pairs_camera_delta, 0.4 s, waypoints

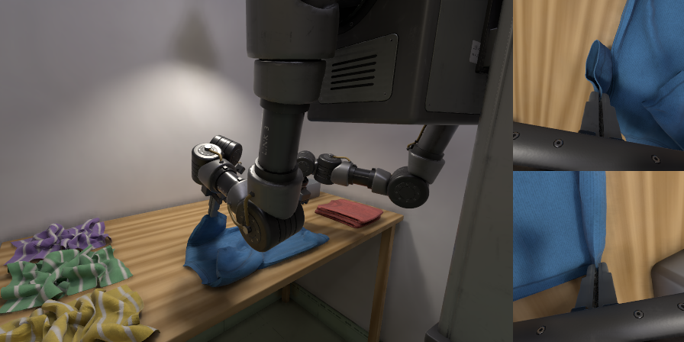R 113 153 944, -23 86 46, -57 -50 65, 3. L -134 125 777, -24 86 46, 58 50 -64, 2. Base. Camera 391, 2 -98 -21

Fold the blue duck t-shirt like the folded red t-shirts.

R: position x=+8 y=+1 z=-12 rotation rx=+6.2 ry=-0.9 rz=+4.9 grip=+3 | L: position x=+26 y=+6 z=-33 rotation rx=+6.0 ry=-0.9 rz=+4.5 grip=-2 | base forward=+0 left=+0 turn_left=+0.0
